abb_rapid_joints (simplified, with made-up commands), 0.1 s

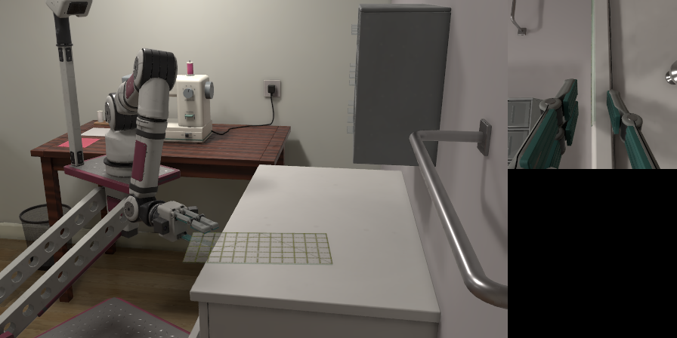R joints 115 60 -13 120 153 93 -79, 57 -568 852, -8 -100 -1, 0 1 -100, 32. Torso joints 333. Camera -769 -1350 1375, 75 58 -31, 61 -79 -1
MoveAbsJ [114.9,59.5,-13.0,120.2,153.2,93.5,-79.5], v10, fine, tool0;
g_MoveTo 32.0;
Set_torso [332.6];

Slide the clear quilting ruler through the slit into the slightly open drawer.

MoveAbsJ [114.8,59.4,-13.0,120.2,153.2,93.4,-79.5], v10, fine, tool0;
g_MoveTo 0.0;
